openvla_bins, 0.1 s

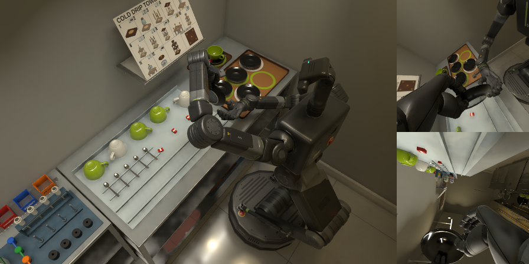R 113 -123 1391, -62 -30 -73, -34 94 -10, 31, tips 15 24 124, 21 70 125, 4 70 125, -12 71 121, -28 73 109. L 57 -203 1277, -8 65 75, -58 58 -56, 0, tips 16 -41 123, 24 -56 124, 8 -56 124, -10 -43 56, -22 -42 51. Base. Camera 1284, 0 -58 -81

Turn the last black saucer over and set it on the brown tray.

124 126 121 128 129 127 81 128 128 128 128 128 128 128 128 128 128 128 128 128 128 128 128 128 128 128 128 128 0 128 127 128 128 129 128 128 129 128 128 128 128 128 128 128 128 128 128
